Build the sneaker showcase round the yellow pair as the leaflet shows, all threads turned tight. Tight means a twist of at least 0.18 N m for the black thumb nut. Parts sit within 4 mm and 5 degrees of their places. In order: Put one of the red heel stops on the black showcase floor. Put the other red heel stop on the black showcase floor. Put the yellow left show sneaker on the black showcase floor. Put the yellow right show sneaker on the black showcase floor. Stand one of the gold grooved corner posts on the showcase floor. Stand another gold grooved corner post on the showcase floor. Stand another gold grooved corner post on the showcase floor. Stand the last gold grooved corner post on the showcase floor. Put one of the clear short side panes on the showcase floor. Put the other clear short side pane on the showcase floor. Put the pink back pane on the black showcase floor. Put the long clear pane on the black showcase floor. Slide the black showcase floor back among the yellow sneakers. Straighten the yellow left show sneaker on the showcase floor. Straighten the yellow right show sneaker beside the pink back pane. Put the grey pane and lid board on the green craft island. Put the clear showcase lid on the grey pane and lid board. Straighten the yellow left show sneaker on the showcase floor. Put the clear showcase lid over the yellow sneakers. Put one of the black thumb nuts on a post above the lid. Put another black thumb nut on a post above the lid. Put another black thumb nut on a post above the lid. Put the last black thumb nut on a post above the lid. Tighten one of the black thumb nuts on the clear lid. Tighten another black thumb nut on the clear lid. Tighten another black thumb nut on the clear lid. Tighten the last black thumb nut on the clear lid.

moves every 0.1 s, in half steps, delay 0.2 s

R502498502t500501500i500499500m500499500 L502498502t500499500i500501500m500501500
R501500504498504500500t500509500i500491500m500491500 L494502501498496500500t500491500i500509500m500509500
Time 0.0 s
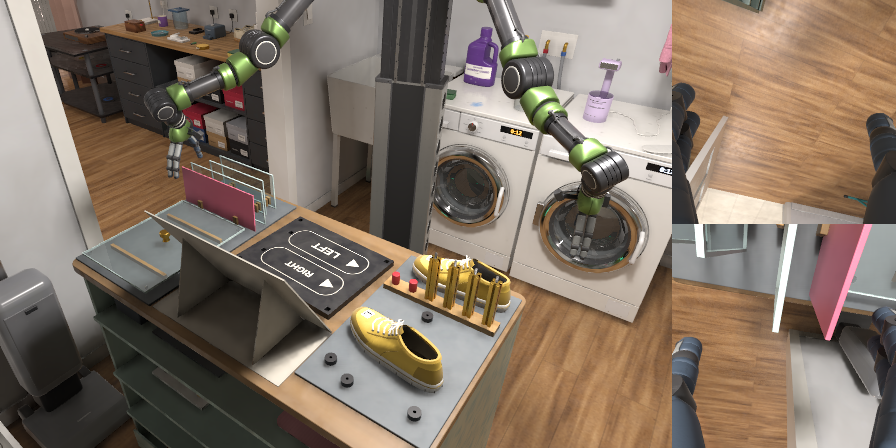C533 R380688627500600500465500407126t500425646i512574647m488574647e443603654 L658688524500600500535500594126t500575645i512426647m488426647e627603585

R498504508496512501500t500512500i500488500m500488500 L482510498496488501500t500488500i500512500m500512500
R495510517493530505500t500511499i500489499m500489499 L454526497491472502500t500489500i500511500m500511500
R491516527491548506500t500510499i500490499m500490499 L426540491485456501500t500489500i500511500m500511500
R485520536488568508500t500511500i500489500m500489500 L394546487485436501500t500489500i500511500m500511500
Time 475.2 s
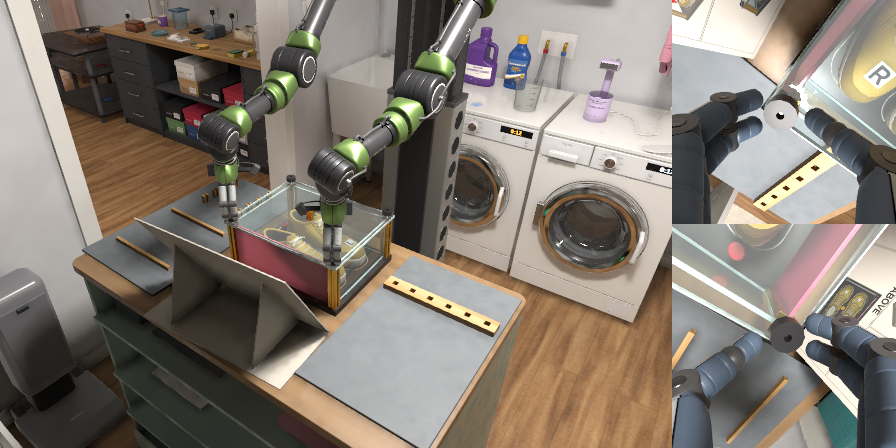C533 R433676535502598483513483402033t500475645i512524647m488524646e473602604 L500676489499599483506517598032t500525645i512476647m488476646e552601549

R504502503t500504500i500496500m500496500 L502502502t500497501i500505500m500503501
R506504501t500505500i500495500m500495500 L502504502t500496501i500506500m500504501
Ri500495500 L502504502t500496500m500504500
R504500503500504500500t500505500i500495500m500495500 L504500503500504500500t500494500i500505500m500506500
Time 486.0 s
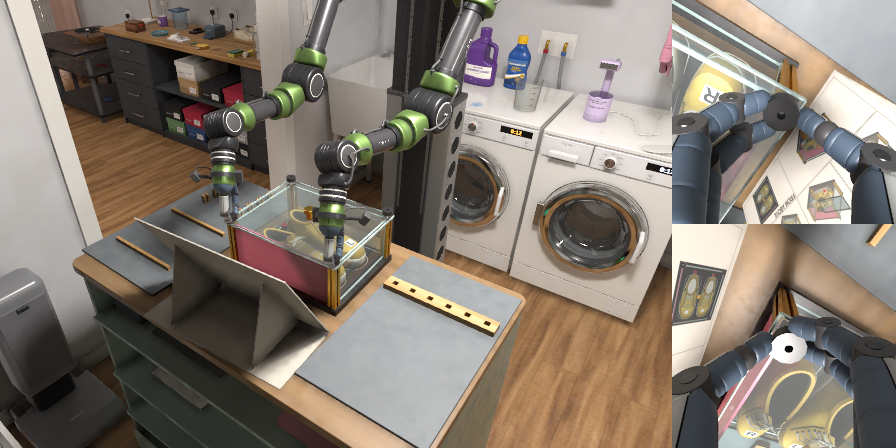C533 R432678533500600503499497600014t500485644i512512645m488520646e479619623 L500678488501600503483503401016t500518644i512482646m488488645e562619567

R512496502t500505498i500498499m500495498 L506496501500510500500
R512494502t500499500i500501500m500501500 L506496501500518502500
Rt500498500i500502500m500502500 L506496501500524502500
Rt500497500i500503500m500503500 L506496501500526500500
Rt500496500i500505500m500504500 L508496502500520500500i500525489
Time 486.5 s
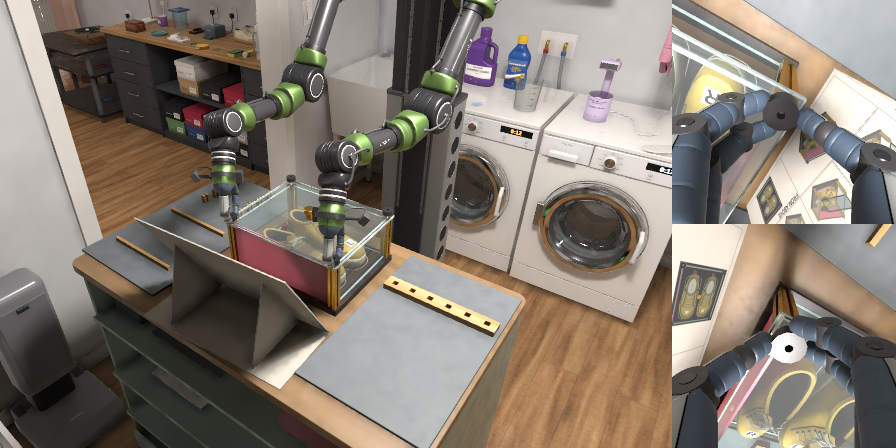C533 R432678533500600503499497600016t500484644i512513646m488521646e479619623 L500678488501600503480503402016t500517644i512481646m488488645e562619567

Rt500494500i500511500 L508496500
Ri500511500m500501500
Rt500496501i500508501 Lm500506497
Ri500503501m500499500
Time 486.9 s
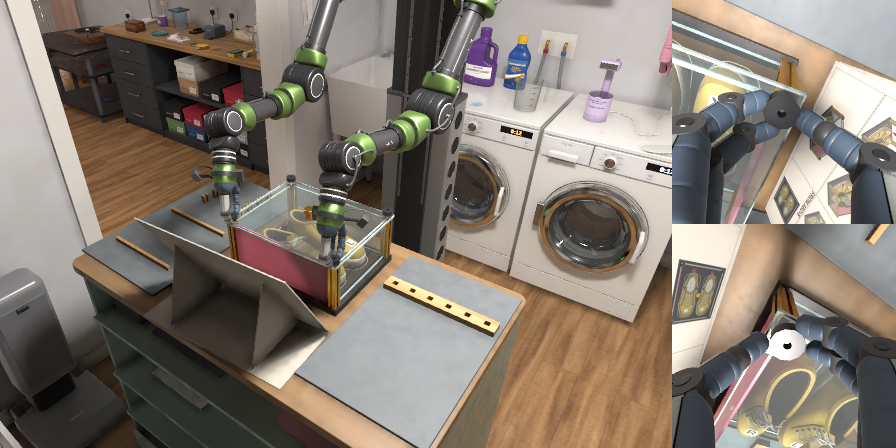C533 R433677534500600503499497600027t500478645i512519646m488525646e479619624 L499678488501600503467503406014t500517644i512481647m488490645e563619568

Ri500500501
Ri500498500
hold
R504496501i500499500
hold
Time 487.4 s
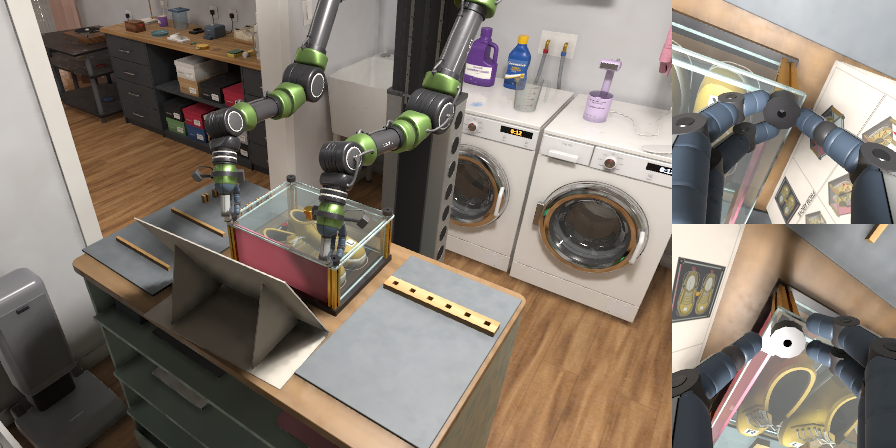C533 R433677533500600503499497600033t500474645i512525647m488524646e479619623 L499678488501600503467503406014t500517644i512481646m488490645e563619568

hold
R506494501504476501500t500491500i500509500m500509500 Lt500491497i500514495m500503499
R506492499508448502500t500490500i500510500m500510500 L508492500t500501500i500501500m500501500
R506490499511412504500 Lt500501500i500499500m500498500
R508492500515386505500 Lt500502500i500498500m500497500
R510494502515370509500 Lt500503500i500497500m500496500
